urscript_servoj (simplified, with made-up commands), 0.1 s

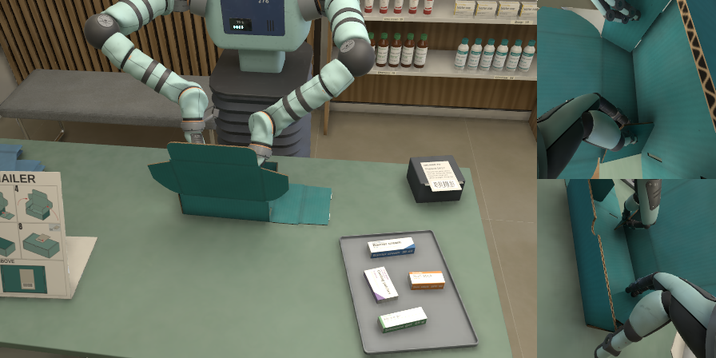R joints 87 45 -107 111 57 -66 92, 448 -108 54, 2 -27 -96, 86 50 -12, 81, tips 13 -11 103, 17 85 105, 4 88 105. L joints 83 35 -107 94 40 -62 79, 533 79 40, 35 36 -86, -73 69 -1, 0, tips 10 -33 104, 17 -42 105, 3 -42 105. Torso joints 320. Base. Camera 1462 311 967, -73 -15 -67, -17 98 -4
right: servoj([1.5100, 0.7823, -1.8669, 1.9385, 0.9864, -1.1478, 1.5989])
right: rq_move(0)
right: set_thumb([0.013, -0.011, 0.103])
right: set_index([0.017, 0.085, 0.105])
right: set_middle([0.004, 0.088, 0.105])
left: servoj([1.4522, 0.6075, -1.8618, 1.6460, 0.6932, -1.0788, 1.3874])
left: rq_move(255)
left: set_thumb([0.010, -0.033, 0.104])
left: set_index([0.017, -0.042, 0.105])
left: set_middle([0.003, -0.042, 0.105])
set_torso([0.320])
set_base([0.000, 0.000, 0.0000])

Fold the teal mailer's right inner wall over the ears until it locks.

right: servoj([1.5324, 0.8494, -1.9173, 1.9317, 0.9017, -0.9096, 1.3028])
right: rq_move(2)
right: set_index([0.017, 0.080, 0.105])
right: set_middle([0.004, 0.083, 0.105])
left: servoj([1.4388, 0.6001, -1.8678, 1.6229, 0.6845, -1.0538, 1.3799])
left: set_thumb([0.018, -0.069, 0.082])
left: set_index([0.015, -0.019, 0.091])
left: set_middle([0.005, -0.029, 0.098])
set_base([0.000, 0.000, 0.0003])
